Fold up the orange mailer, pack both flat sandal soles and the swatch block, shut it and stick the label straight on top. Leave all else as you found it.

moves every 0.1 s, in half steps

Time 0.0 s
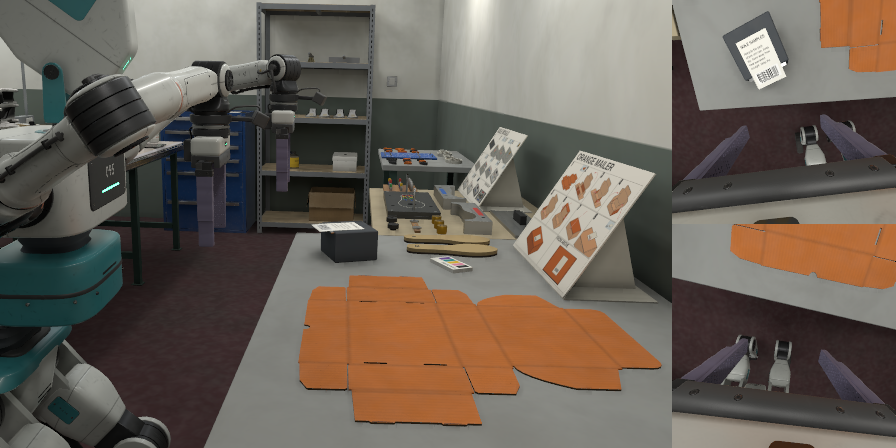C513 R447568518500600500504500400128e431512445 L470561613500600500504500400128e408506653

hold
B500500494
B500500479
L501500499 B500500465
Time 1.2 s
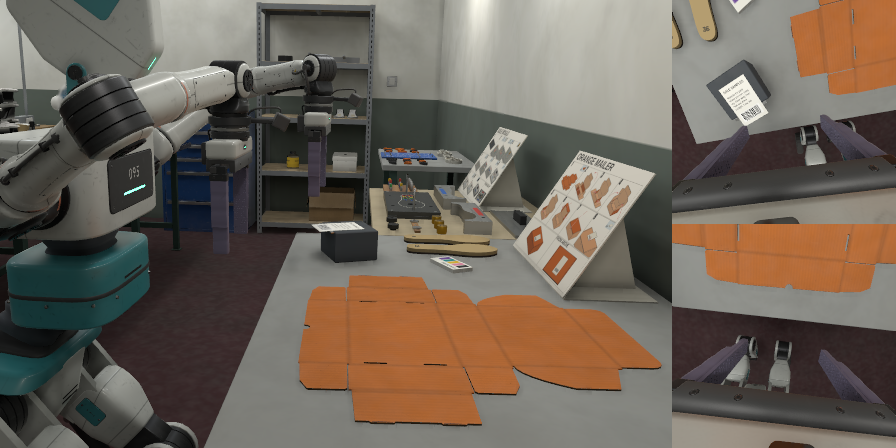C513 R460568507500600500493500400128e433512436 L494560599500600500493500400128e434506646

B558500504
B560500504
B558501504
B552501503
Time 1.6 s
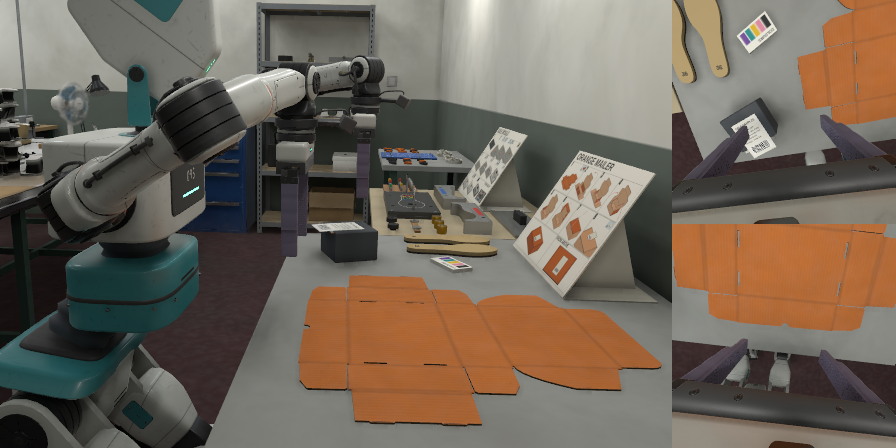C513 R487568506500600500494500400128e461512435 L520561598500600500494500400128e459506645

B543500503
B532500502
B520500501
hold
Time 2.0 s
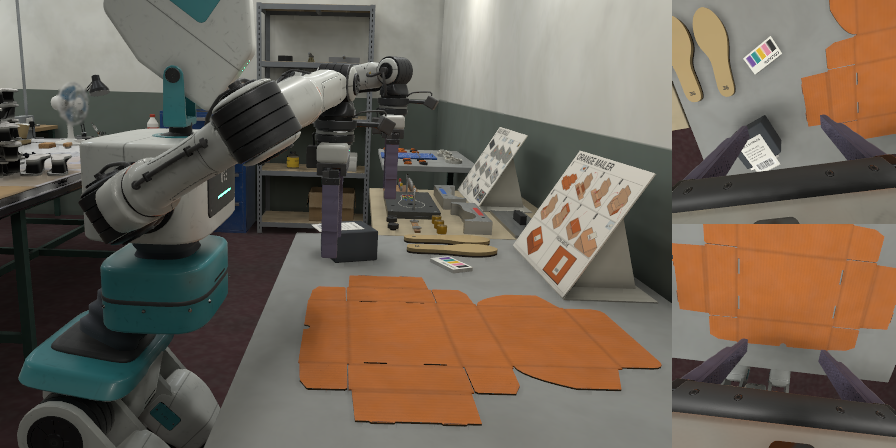C513 R500568506500600500494500400128e477512435 L532561598500600500495500400128e474506644

hold
hold
hold
hold
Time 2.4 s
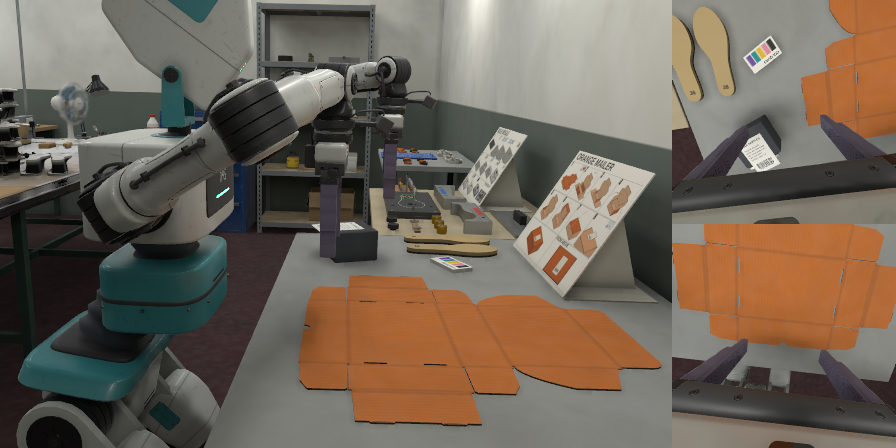C513 R499568506500600500494500400128e477512435 L531561598500600500495500400128e473506644

hold
R500502494500500500478 L497502497500500500474
R500510467 L481514480
R498518434500498500460 L461526459500498500460
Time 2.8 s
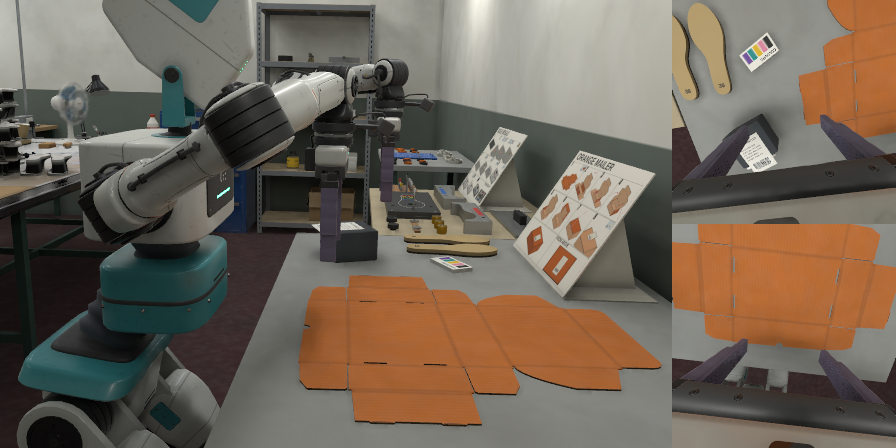C513 R500569501500600500495500400128e476513432 L528563595500600500495500400128e473506645

R500524411500496500460 L451532450503496500460
R500528402497498500460e449534432 L448534447503496500460
R500530400497498500460 L448534444500498500460
R498528401497496500460 L448534447499498501460e502490489
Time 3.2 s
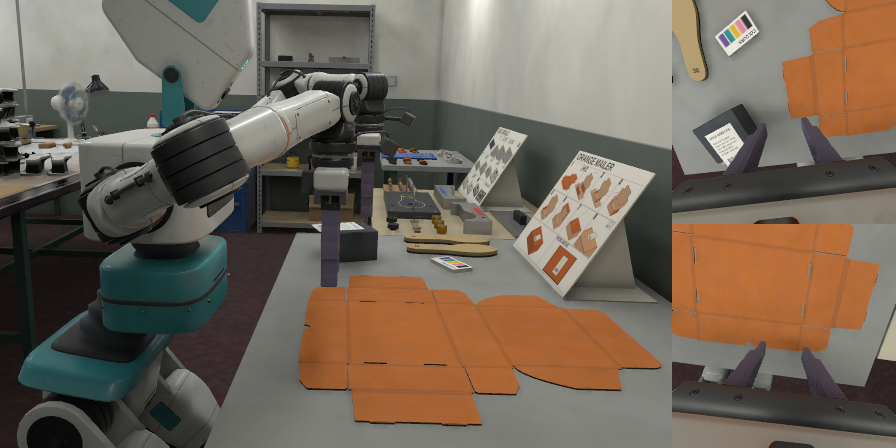C513 R500575479500600500497500400053e465522417 L517570583501600501497502400051e473506644

R500530400497498500460 L451540450499498501460
R501532401497498500462 L454546453500498500465
R500544408 L457558455
R500558416497498500500 L460570458
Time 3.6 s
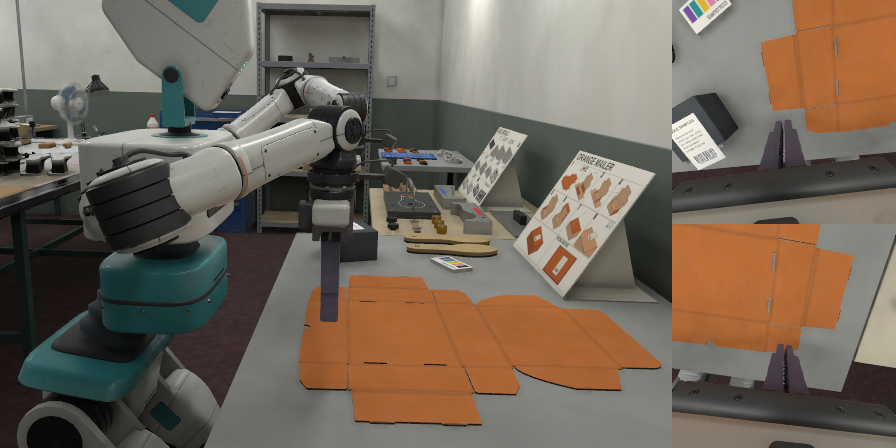C513 R500584458500600499499499400003e451532406 L507582573501600502499502400004e476504640

R500572429 L467584465e527508476
R500578443 L475588471e529510475
R499568456 L481576480
R499552469 L485556487
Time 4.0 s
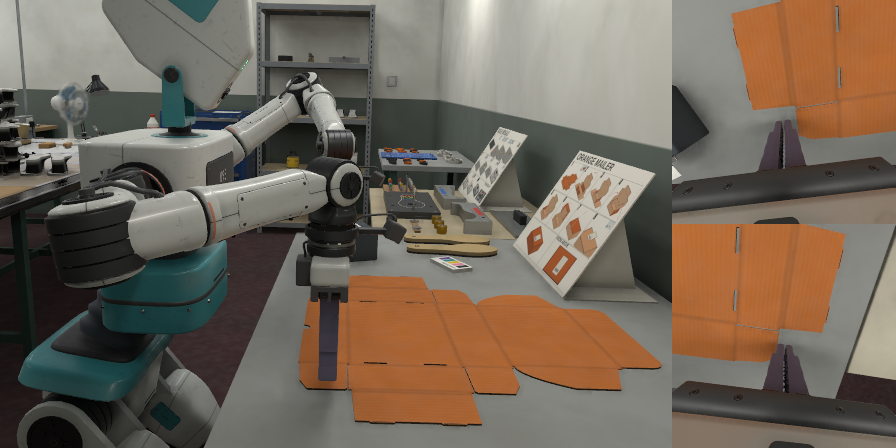C513 R500600446500600498499498400003e442540402 L502600567500600502498502400004e482507634

R501528484 L493530493
R501508496
L500500500
hold
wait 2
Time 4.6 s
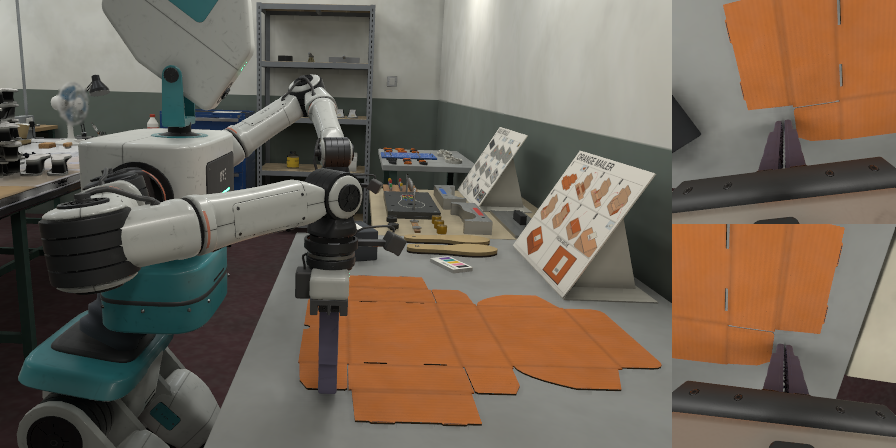C513 R500602445500600498499498400003e440541401 L501602566500600502498502400004e484508634

R500510503 L500510497500498500500
R500518508 L500520492
R501514511501500501500 L499516486501498501500
R501506514 L501506484
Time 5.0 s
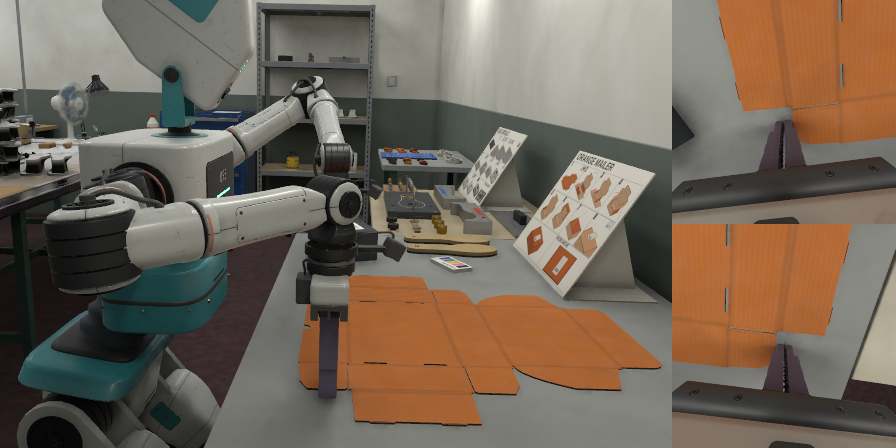C513 R500605446500600498499498400003e441542401 L501605565500600502500502400004e486509631

R501508511 L499506489
R500510508
R499512507 L500498494
R499512507503498500500 L500482492
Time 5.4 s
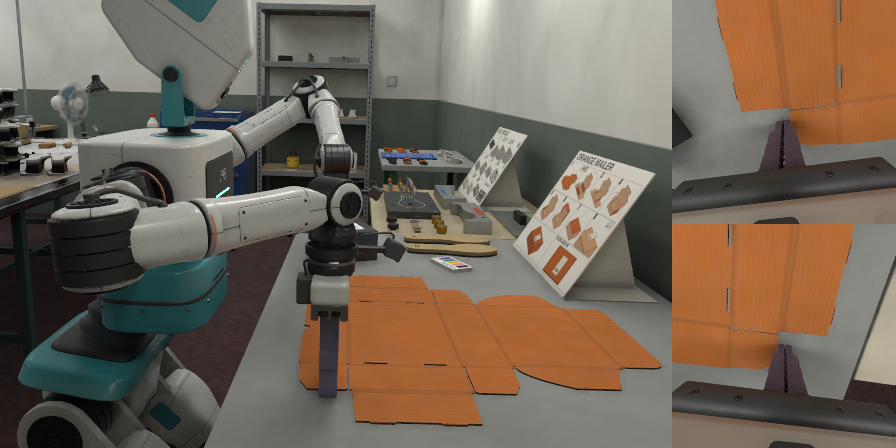C513 R500605447500600497499497400001e442542401 L501605564500600503500503400003e487509630

L499456483494500500500e483482506
Re500494500 L500440473489500501500e481480509
L502436453484502499500e486482503
L501442436482500499500e495486490
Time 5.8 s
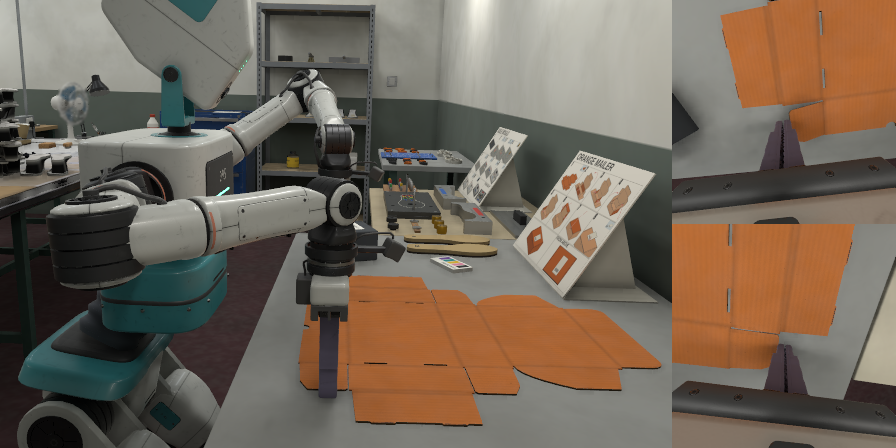C513 R500605447500600497499497400001e442541401 L501593560500600498500498400002e483505631

L502468415479500500500e509496476
L500502402477500501500e524506462
L500530402483500501500e534510442
L500538408490500499500e535510429
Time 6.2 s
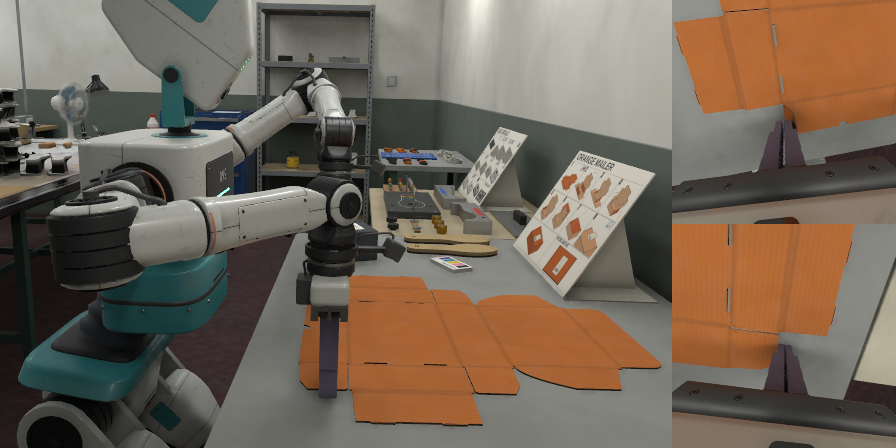C513 R500605447500600497499497400001e442541401 L501592540499599485500485401004e488505621

L500548429e531514433
L501550452e523516451
L500542476497500500500e516514474
R499508507 L501532493
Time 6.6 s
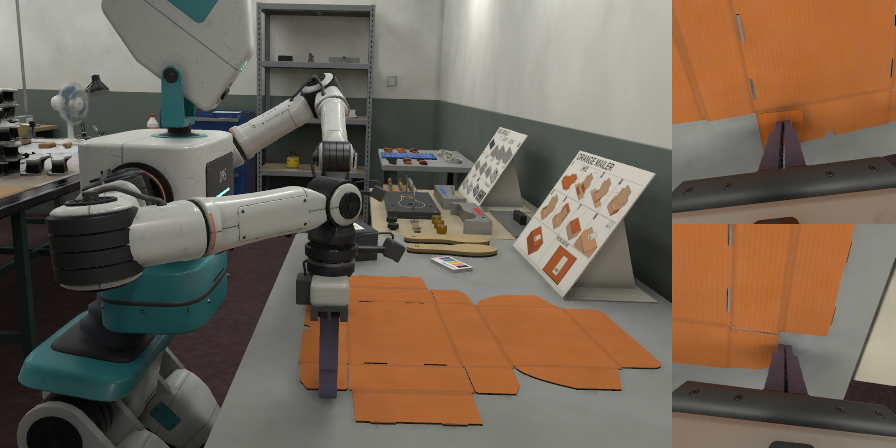C513 R500605447500600498499498400002e442541401 L501602529500599483500483401004e494508610

R499496510 L501518501
R499482516 L500510503
R501458523506500500500
R501442531511500499500
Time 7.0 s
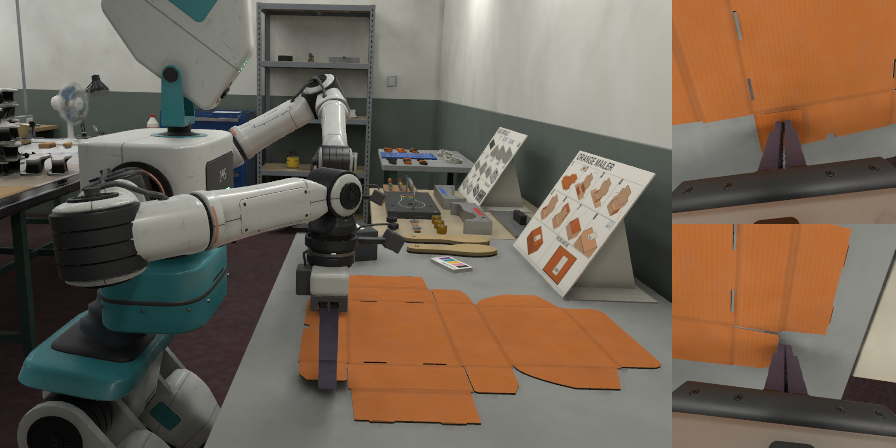C513 R500601448500600498499498400001e442540402 L501603529500599483500483401005e494508610

R502436545514500499500
R503444562517498499500
R502472581521498500500
R503502592524500500500
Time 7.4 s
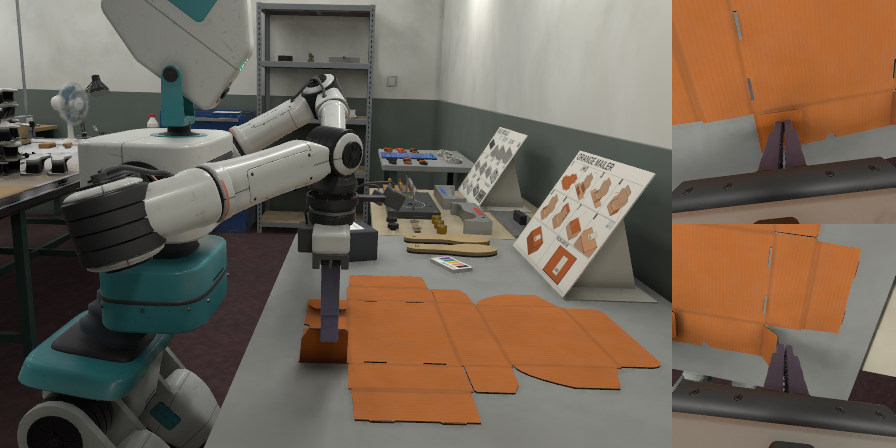C513 R500589460500600509499509400003e447536404 L501603529500599483500483401005e494508610

R501524593517500499500e532494513
R501538591510500498500e542492519
R503548571
R502552545
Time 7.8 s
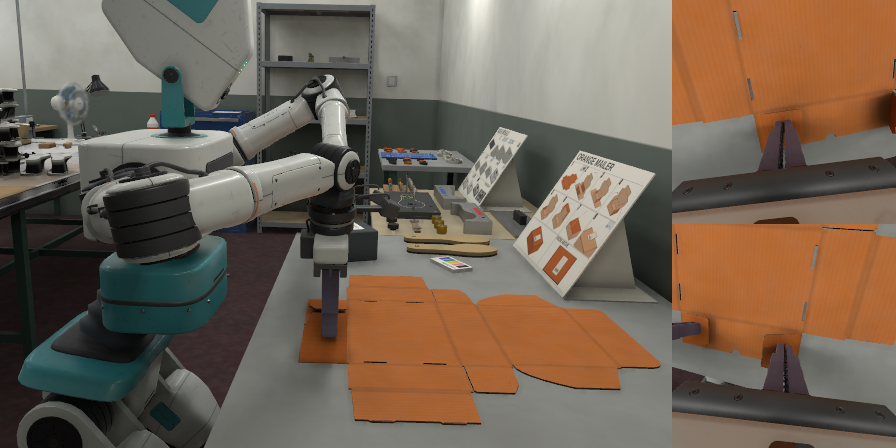C513 R500597479500599517499517401003e455536407 L501603529500599483500483401005e494509610

R501542523
R500530506
R500518500
hold
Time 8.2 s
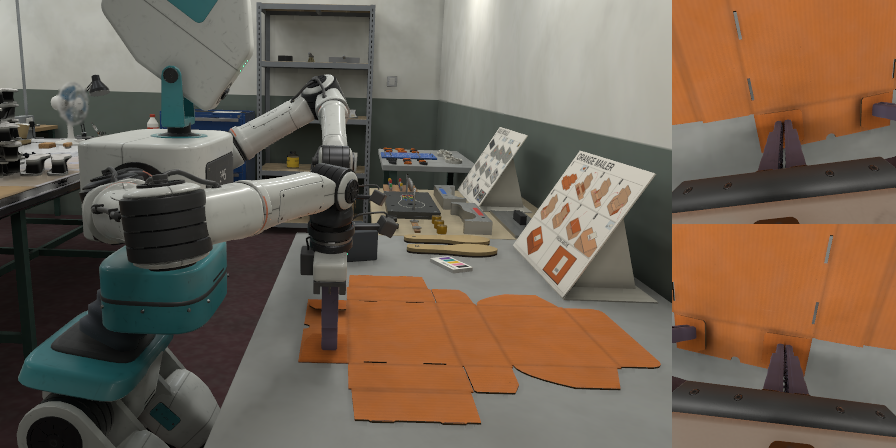C513 R500603482501598518499518402003e457537408 L501603529500599483500483401005e494509610

L500510497
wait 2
R501502493 L500504503
R500474470 L500476524
R502444442499500501500 L501444552
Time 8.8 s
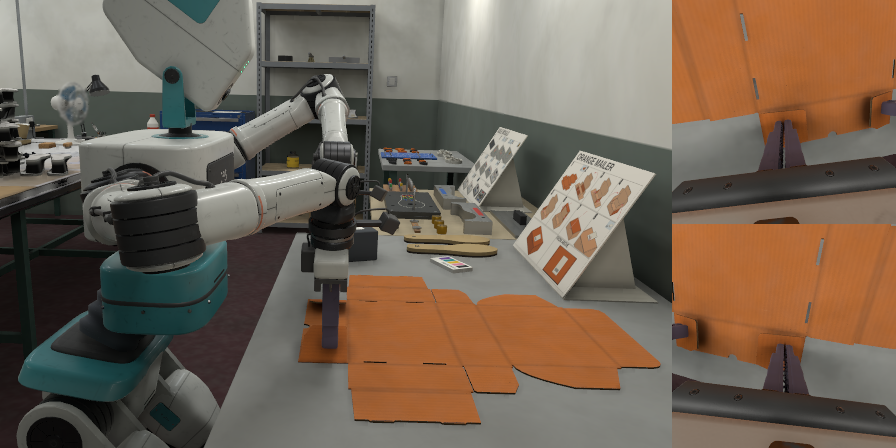C513 R500599478500598518499518402003e455537407 L501599533500599483500483401004e493508613

R505442423494500500500 L508440578504500498500e464480575
R516462412492500500500 L518462590508500500500e466490569
R543484417490500502500 L546484580510500501500e481504550
R572496433489500501500 L574496567510500501500
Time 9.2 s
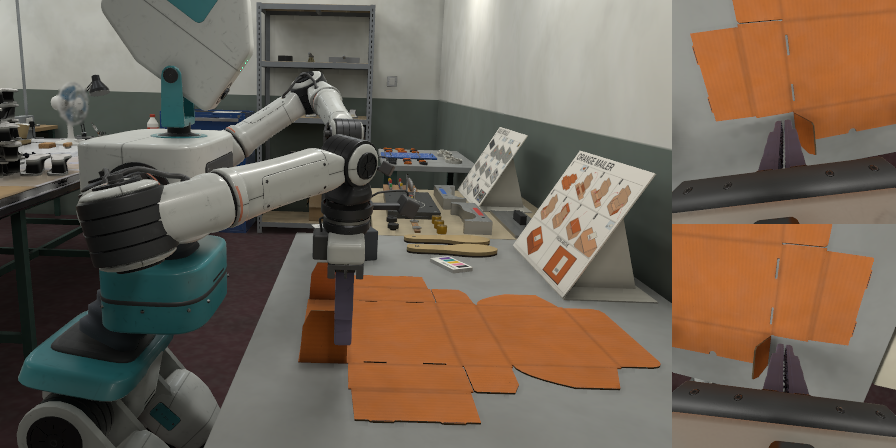C513 R507592460500599512499512401003e449537404 L508592550500599488500488401004e486507628

R588502442489500501500 L589502557513500501500
R591506448489500501500e549482526 L592504551513500501500
R593508449487500499500e557484533 L593506547511500499500
R594506453489500498500e557490536 L595508544510500498500
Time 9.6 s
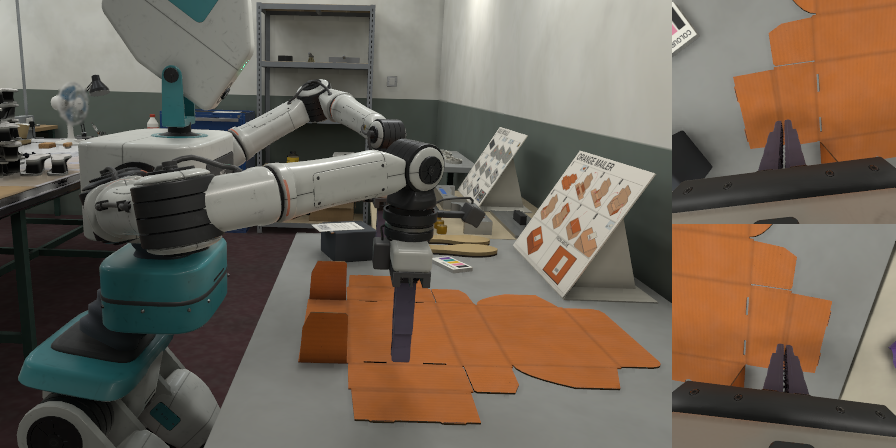C513 R527592448499600505499505400003e460534410 L528593562499600496500496400004e489511628

R596514463490500499500 L596514534510500498500
R599522471491500498500 L596522522507500498500
R600532486494500497500 L597530510506500497500e533530449
R595536497494500497500 L593534501e533532440
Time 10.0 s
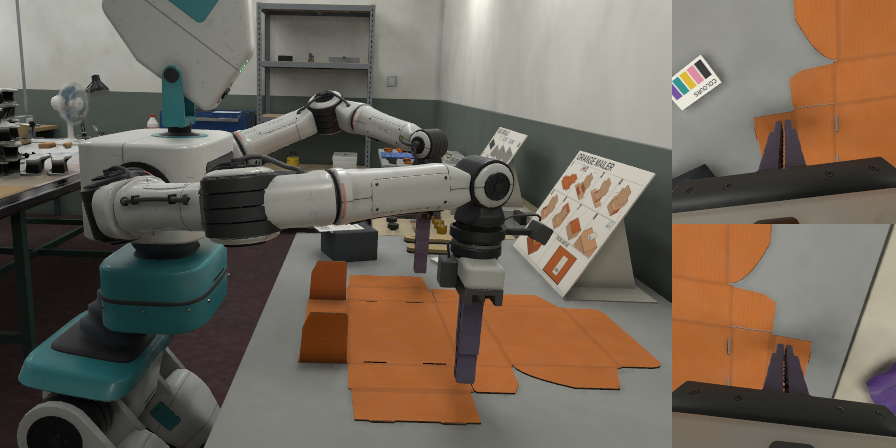C513 R548598444499600500499500400003e475534421 L550598566499600501500501400004e496517619

R579532502 L578530495
R560524503 L556524495501500499500
R534514504 L531512496
hold
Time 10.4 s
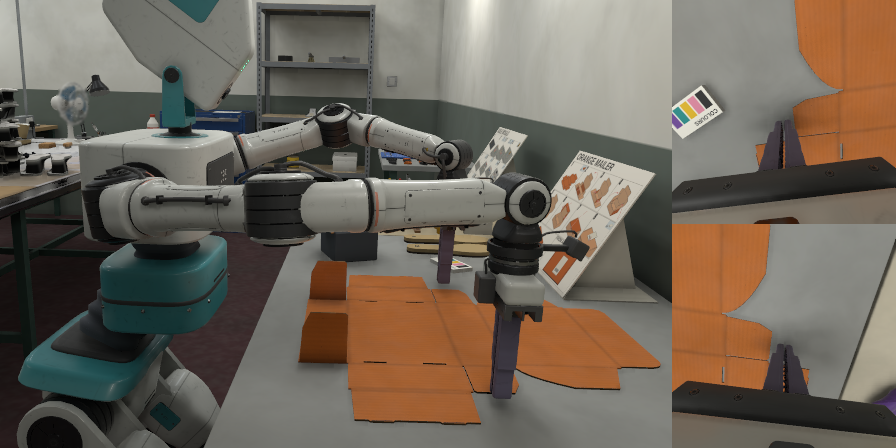C513 R559602444499600499499499400003e485537433 L560602566499600502500502400004e501524609

hold
hold
R500512506499500499500 L501512499500502497500
R501520514 L501520496
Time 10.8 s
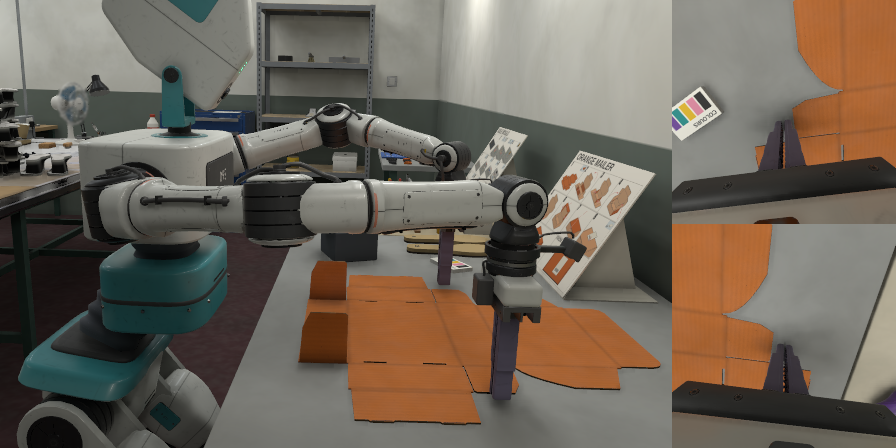C513 R559604445500600498499498400003e485537433 L560604566500600502499502400004e501524610

R499516518497500500500 L499516489
R499508518 L498508485
R501506511 L499506489
R500510506 L500508492
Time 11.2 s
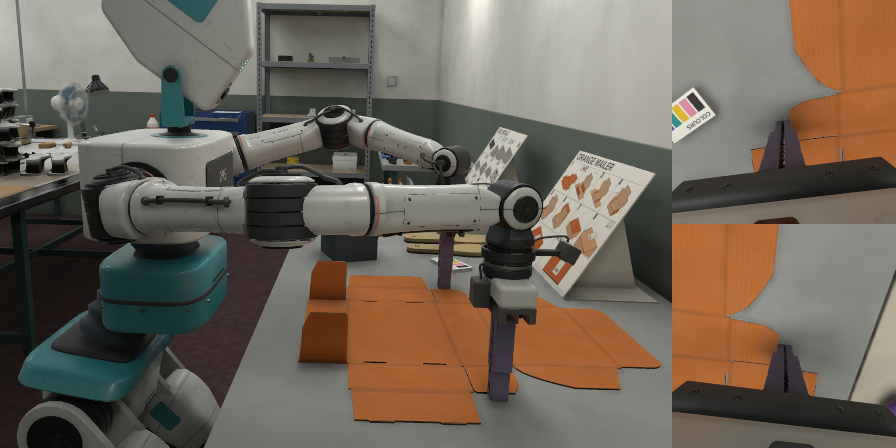C513 R559605447500600497499497400002e485538433 L560605564501600502499502400003e501525608

R500510506503498500500 L500498492
L498484490
L499458483494500500500
L500440470490500499500
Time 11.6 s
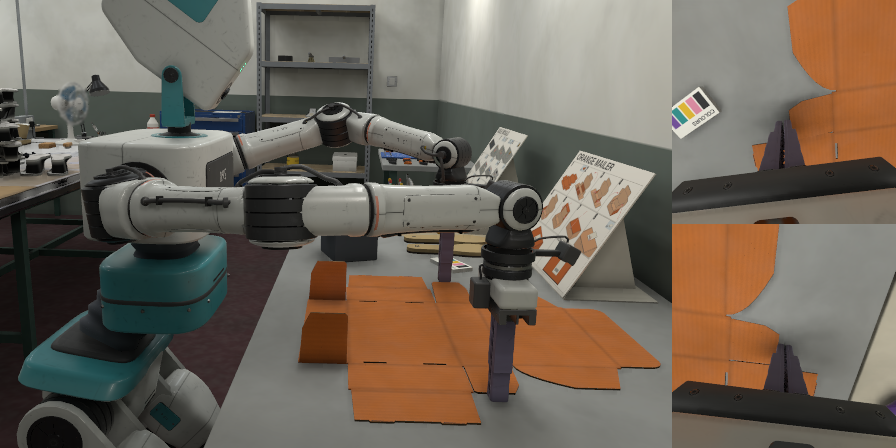C513 R559605447501600497499497400002e485538433 L560599563501600501500501400003e501524608

L501436452486500501500
R500510508 L498442434483502501500
L497470414479502500500
L498504401477500501500
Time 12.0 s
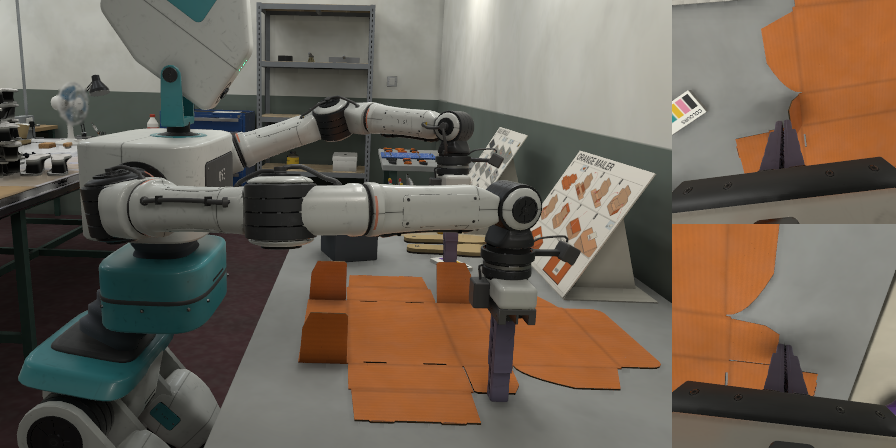C513 R559605447501600497499497400002e485538433 L560587549501599488499488401004e500520605

L498540395485502502500e512526448
L501546407492500500500e510526439
L499548426
L501552452
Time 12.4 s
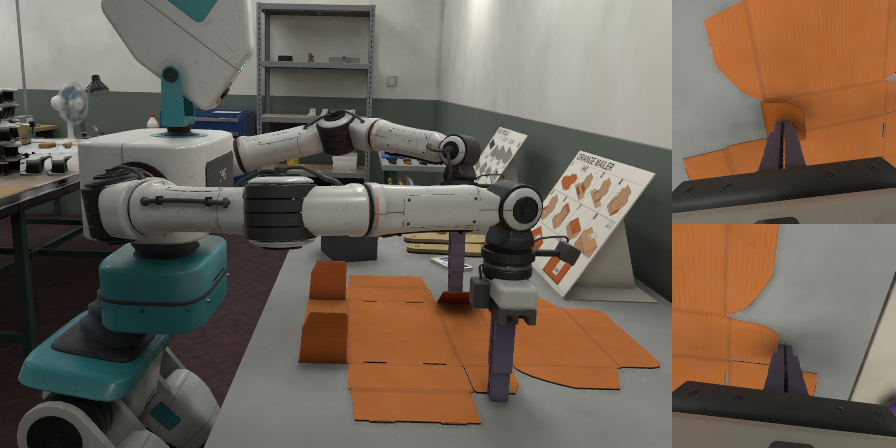C513 R559605447501600497499497400002e485538433 L559598531500599483499483401004e503527592

L500544476
R499508507 L501534493
R499498510 L500520500
R501482514 L501510501
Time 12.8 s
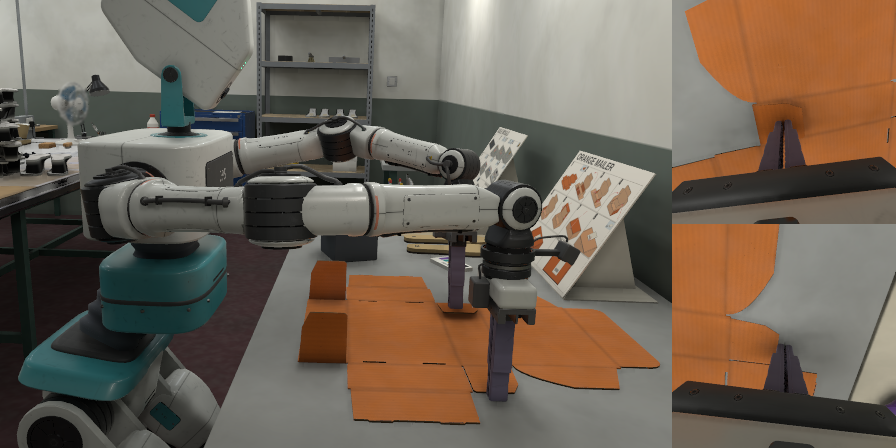C513 R559605447500600497499497400002e485538433 L559603529501599483499483401004e503530590

R502458521506500500500
R501440531510500501500
R501436547513498501500
R503442562517498499500
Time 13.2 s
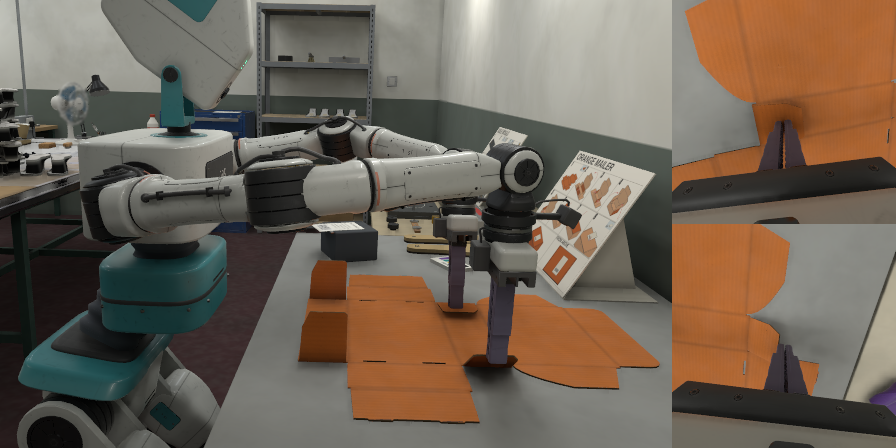C513 R559591453501600503499503400001e485533435 L560603529501599483499483401005e503530590

R504470582521498500500
R504504596523498502500
R503534598516500501500
R503540592508500500500
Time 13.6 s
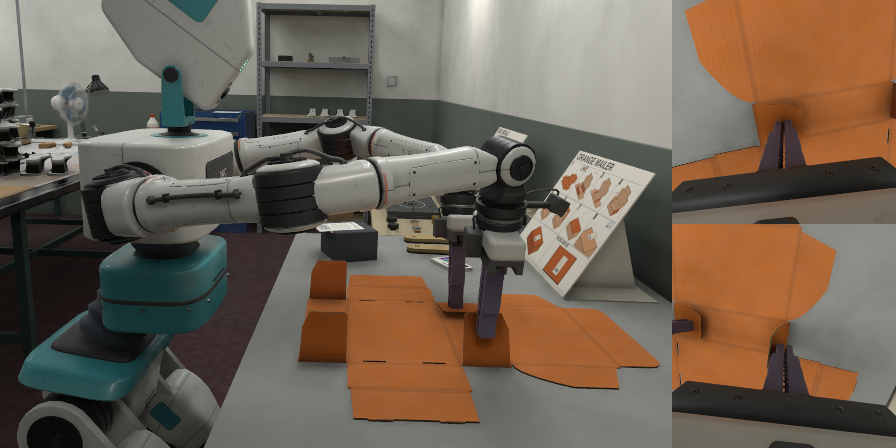C513 R559593473501599515499515401003e488534438 L560603529501599483499483401005e503530590

R502548572506500500500
R502552548e509516511
R501544523
R502532507
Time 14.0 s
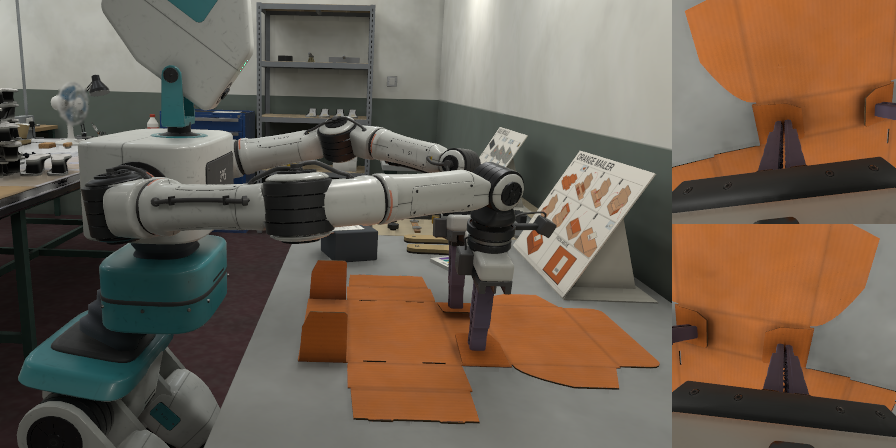C513 R559602483501599517499517401003e490538441 L560603529501599483499483401004e503530590

R501518499
hold
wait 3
R501504493 L500504503
R501474469 L501476525
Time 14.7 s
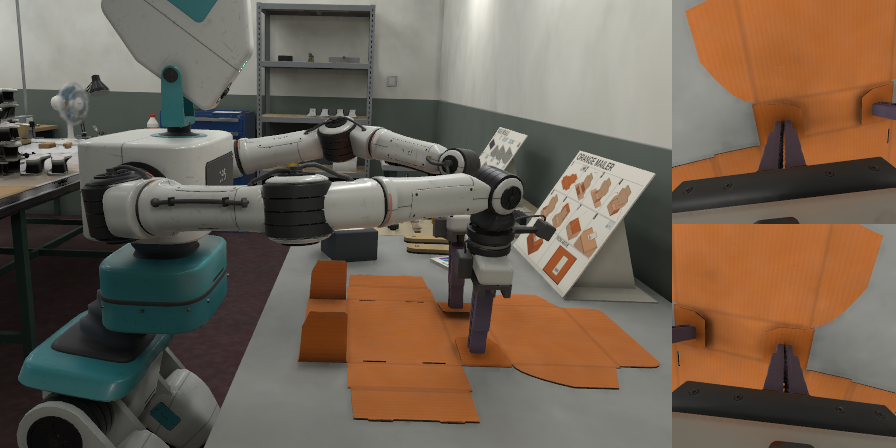C513 R559603483501598517499517402003e490539441 L560603529501599483499483401004e503530591

R501442439497500500500 L501444555
R498438419494500500500 L501436582503500500500
R493458410492502500506 L497456589508500500505
R478478429492514500500 L477482558510500501500e486466542
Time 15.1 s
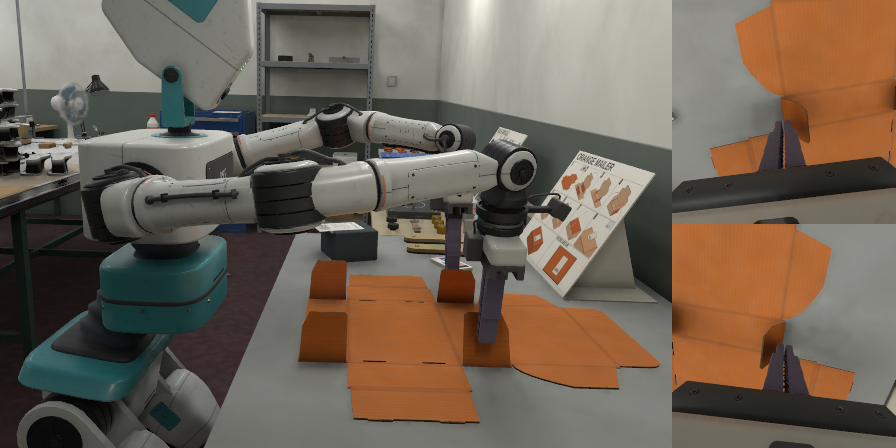C513 R559592466501599514499514401003e486534436 L559592545501599486499486401004e501523603

R458486459492528503509 L451496518510500501509
R449488473492534503500 L441500500511500499500
R449490475492534503504 L442502498511500499511
R449492475492534503500 L445504495513500501500
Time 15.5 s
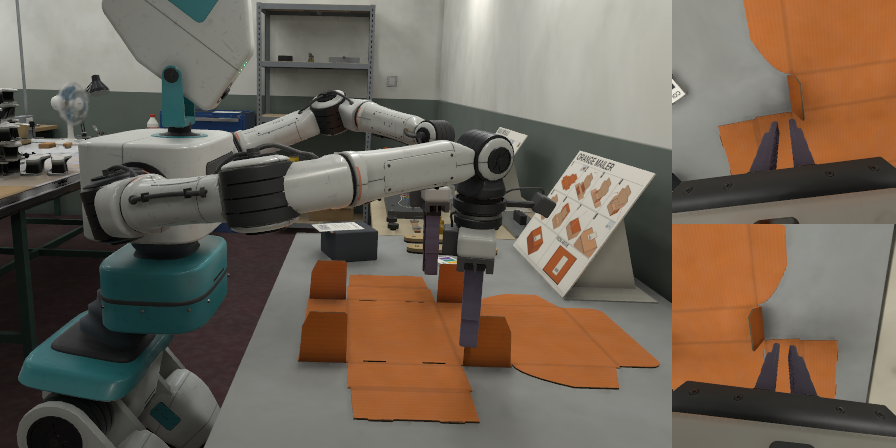C513 R549589458502600507475507403016e478532426 L548592547501600494499494400018e498516608

R448492477492534503504 L446504488511500502514
R448492480492534503500 L451504480507500501500
R448496485492534503513 L456506474506502500516
R449498491494534503500e468490476 L462510465504502501500
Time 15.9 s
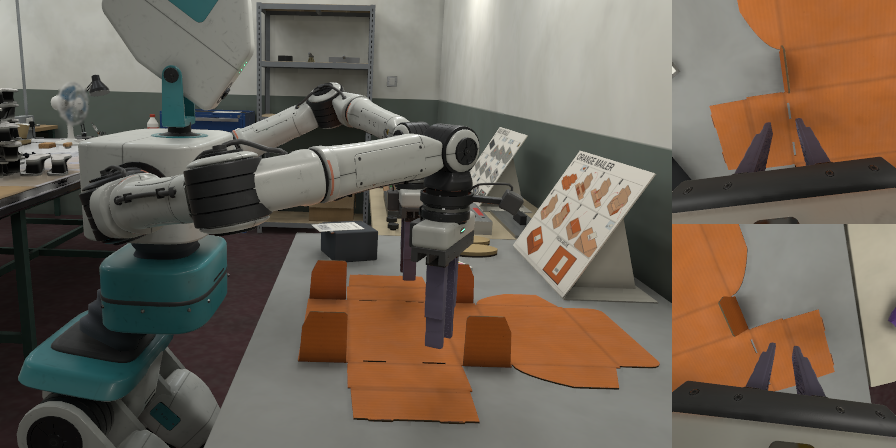C513 R537587454501600500451501413033e471530419 L537593543501600500499500400049e497513606

R447500495500536503513 L468510458501500501517
R446502500501536501500 L471512455501500501500
R445504504501534501513 L471512452503500500517e499496456
R445504507501534501500 L472512450e499496453
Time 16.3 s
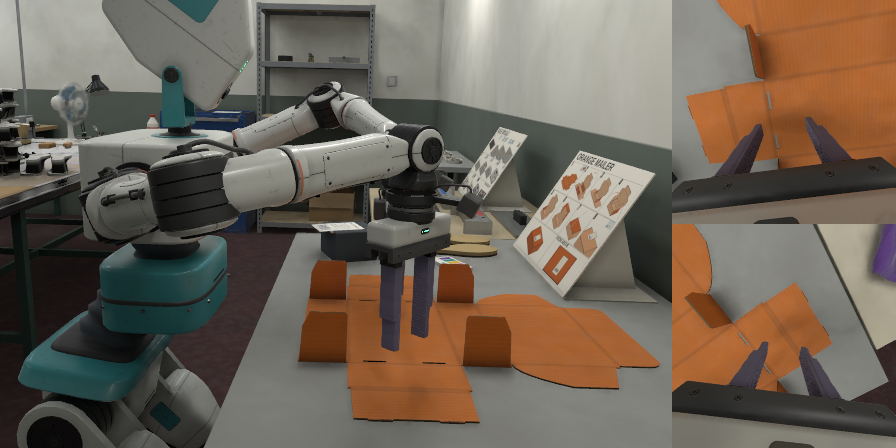C513 R525588453501600500429500430059e462530413 L530595533501600503499503400083e497512597

R445506507500536503513 L474510452501500501516e499500456
R445506507499536501500 L474512452501500501500
R445506507500536500513 L475512453501500499513
R445506507501534501500 L475512456501500499500
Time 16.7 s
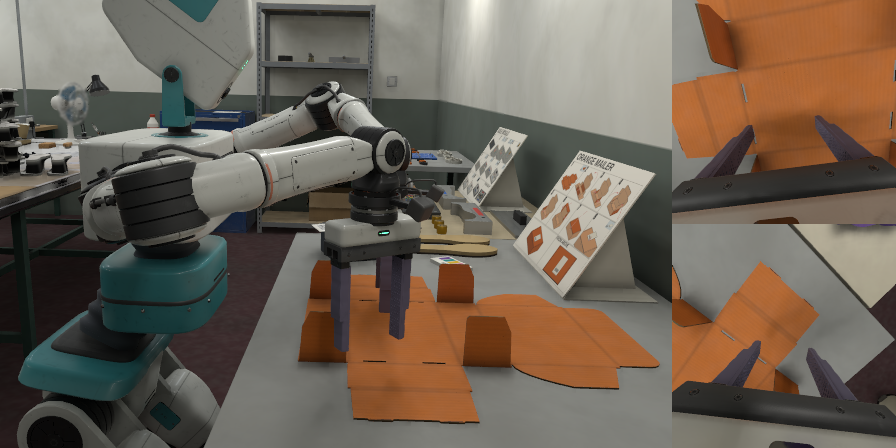C513 R513589455500600499412500452085e455531408 L524598522501600504499504400112e497513587

R448508509501534501513 L478510461501500501508
R454510515501536501500 L483508471
R461516522501536501500 L488508478500500500500
R471530541499534501500 L492516488
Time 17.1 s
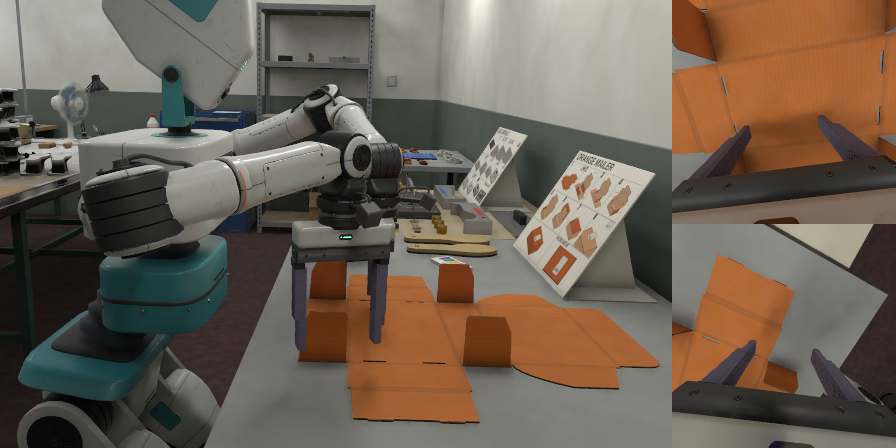C513 R502592458500600500403500477098e450533405 L520600515500600505499505400120e496514581

R480542558499534501500e526490513 L498526496
R490540556501530501500e532494516 L501532501
R496532545503522500500e529496516 L501530501
R500520527e517496511 L500522500
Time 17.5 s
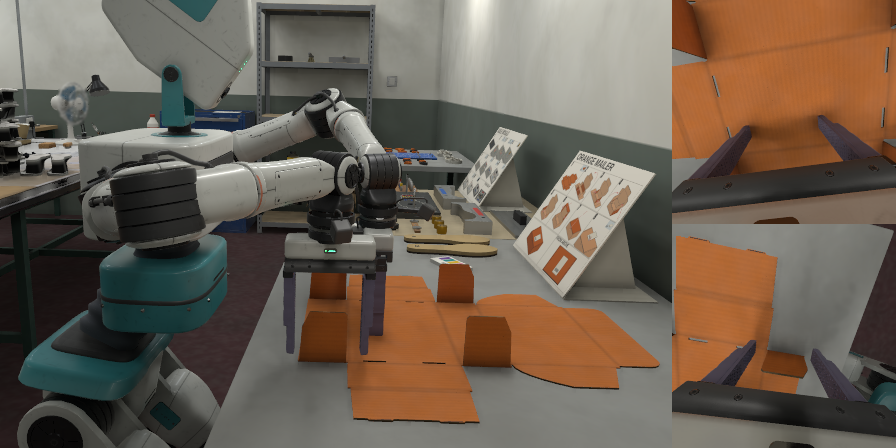C513 R499600470500600500400500499098e456532408 L520604515501600504499504400119e497516581

R502506507500504500500e506502503
hold
hold
hold
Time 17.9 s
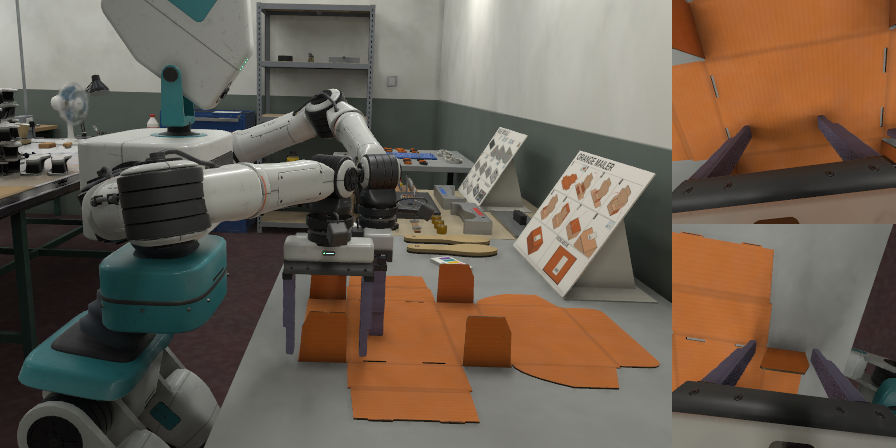C513 R499600471500600499400500501098e457532409 L520604515501600502499502400119e498516582

hold
R504502498
hold
R503502497
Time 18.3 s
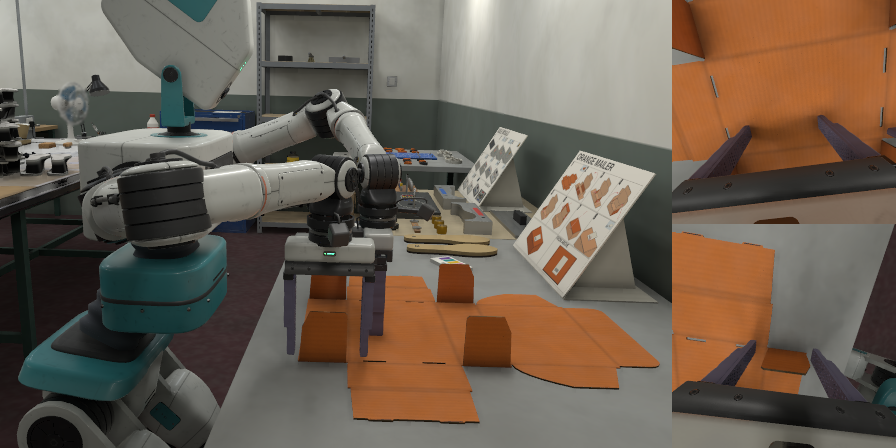C513 R499601471500600499400500501098e457532409 L520604515501600502499502400119e498516582

hold
hold
hold
R511480502 L495530506
R523458505 L492538512
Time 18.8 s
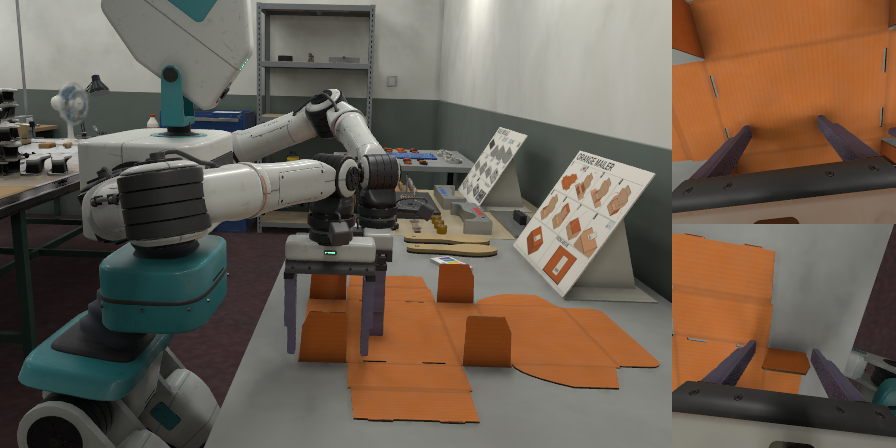C513 R500599471500600499400500501098e457531409 L520605515501600501499501400119e498516583

R530454503 L492540512
R535458500
R545462498501502499500
R554468498
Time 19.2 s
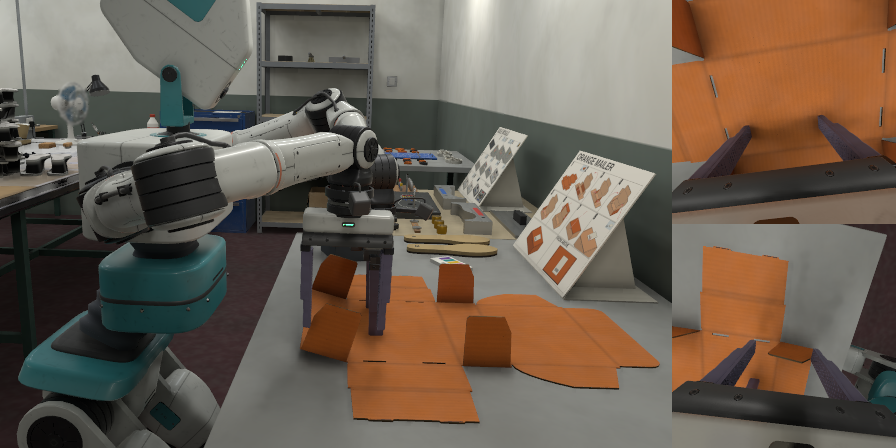C513 R506589471498600500400498501100e461528412 L520605515502600500499500400119e498516583

R559476497
R562486497
R565496497e525490523
R566504496e525492523
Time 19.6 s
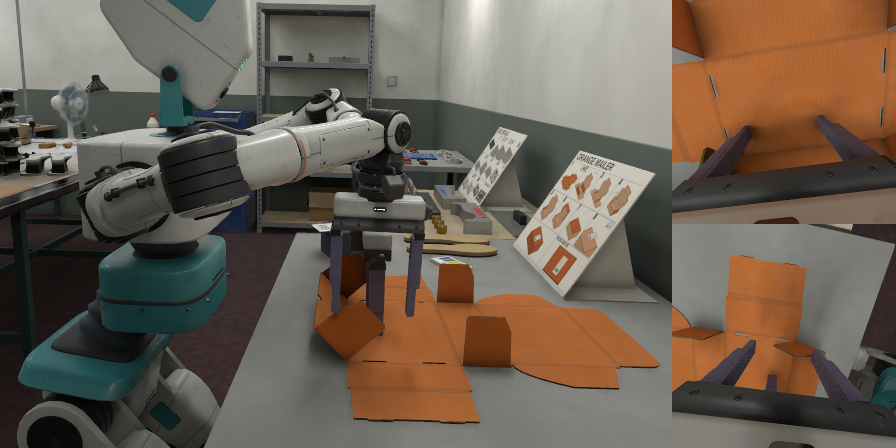C513 R518584471498600500400498501099e467525418 L520605515502600500499500400119e498516583

R565514497e526500521
R562524497e525504520
R558532496
R551538495
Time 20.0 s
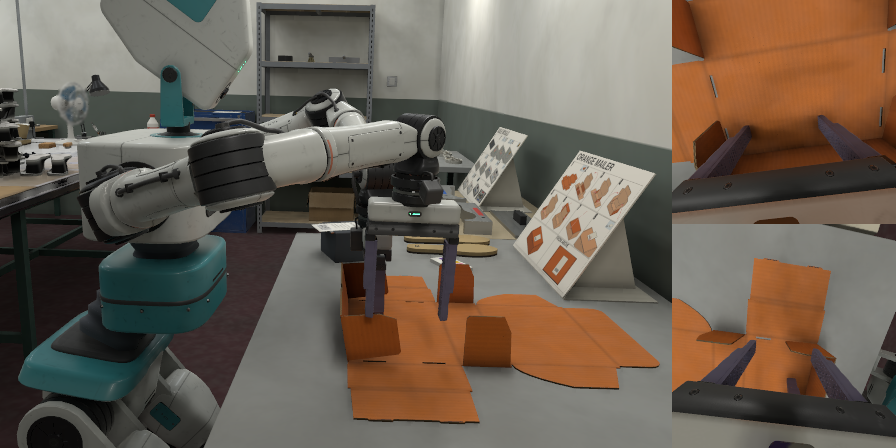C513 R530586471498600501400498502098e473525423 L520605515502600500499500400119e498516583

R532530497
R514520497
hold
hold
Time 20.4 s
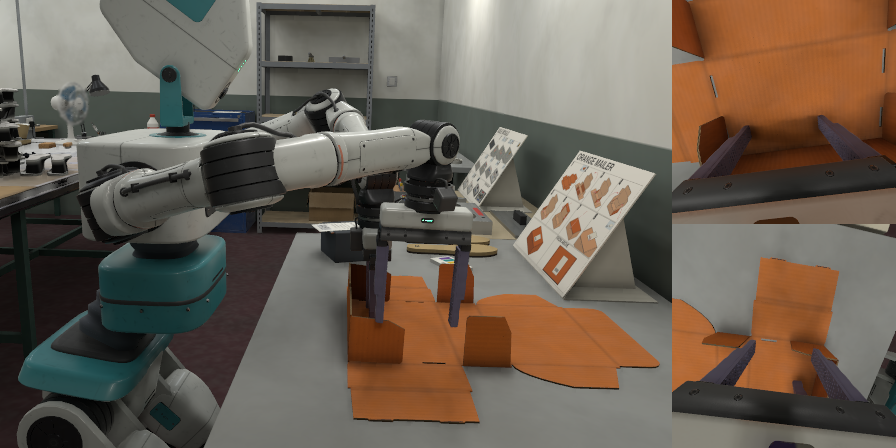C513 R532587471497600501400497502100e476526425 L520605515502600500499500400119e498516583

R508518497 L495498509
R504518498 L493458507511502499500e484472485
L487418499508502488500e467438494
L476404500503500479500e458422505
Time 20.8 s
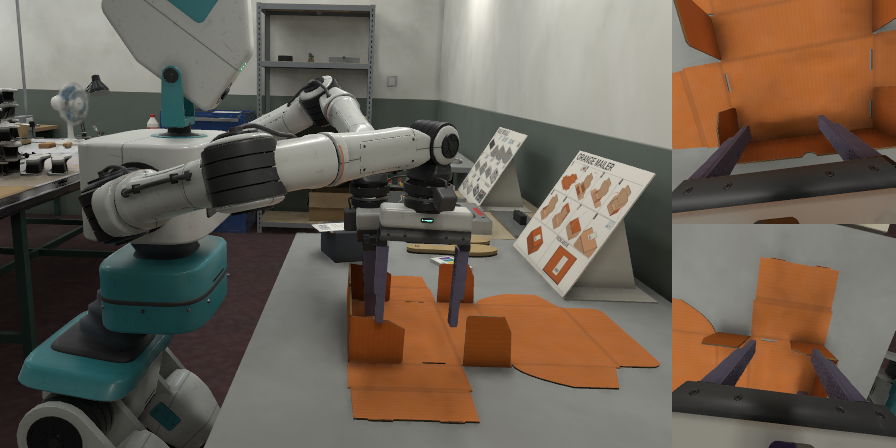C513 R532587471497600501400497501099e475526425 L517592515507600505498505400120e494510582

L472416501502500477500
L473438503501500482500
L467472500
L465502500501500499500
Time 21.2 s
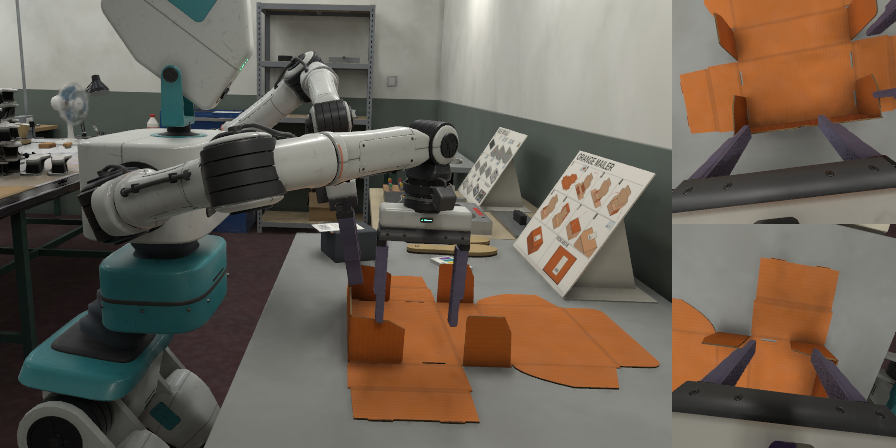C513 R532587471497600500400497501099e475526425 L510582516518598505499505400120e487498585

R504518498500500494500 L479520500
L497530500
L504538504
R507514498 L505542507
